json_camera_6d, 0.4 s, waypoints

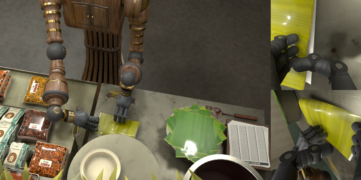R -169 160 1481, 86 22 47, -52 32 80, 37, tips 0 17 124, 23 69 148, 0 72 147, -23 74 147. L -73 134 1582, -17 80 57, 18 -55 82, 0, tips 0 -22 111, 23 -38 146, 0 -38 147, -23 -38 147. Camera 2410, 7 -48 -87
{"right": {"position": [-0.169, 0.160, 1.481], "rotation": [-0.023, 0.923, -0.383, -0.516, 0.317, 0.796], "gripper": 0.037, "thumb": [0.000, 0.017, 0.124], "index": [0.023, 0.069, 0.148], "middle": [0.000, 0.072, 0.147], "ring": [-0.023, 0.074, 0.147]}, "left": {"position": [-0.073, 0.134, 1.582], "rotation": [-0.970, -0.239, 0.051, 0.177, -0.545, 0.819], "gripper": 0.000, "thumb": [0.000, -0.022, 0.111], "index": [0.023, -0.038, 0.146], "middle": [0.000, -0.038, 0.147], "ring": [-0.023, -0.038, 0.147]}}

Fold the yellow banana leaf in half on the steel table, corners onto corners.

{"right": {"position": [-0.169, 0.157, 1.475], "rotation": [-0.024, 0.924, -0.381, -0.514, 0.316, 0.797], "gripper": 0.039, "thumb": [0.000, 0.017, 0.124], "index": [0.023, 0.074, 0.147], "middle": [0.000, 0.074, 0.147], "ring": [-0.023, 0.074, 0.147]}, "left": {"position": [-0.074, 0.140, 1.592], "rotation": [-0.970, -0.238, 0.051, 0.178, -0.548, 0.817], "gripper": 0.000, "thumb": [0.000, -0.022, 0.109], "index": [0.023, -0.038, 0.147], "middle": [0.000, -0.038, 0.147], "ring": [-0.023, -0.038, 0.147]}}
